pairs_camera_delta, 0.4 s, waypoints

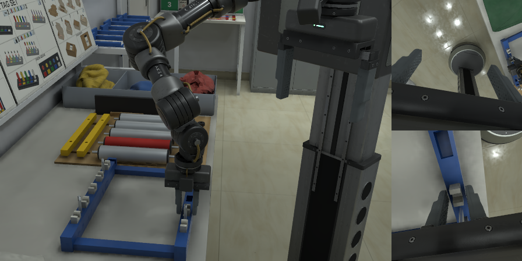R -23 202 1140, -4 92 39, 100 7 -7, 29. L 172 -42 624, -3 92 39, -68 -31 66, 110. Base. Camera 691, 3 -92 -39

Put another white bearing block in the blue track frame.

R: position x=+0 y=-6 z=-3 rotation rx=-0.1 ry=+0.0 rz=-0.1 grip=+7 | L: position x=+0 y=+0 z=+0 | base forward=+0 left=+0 turn_left=+0.0
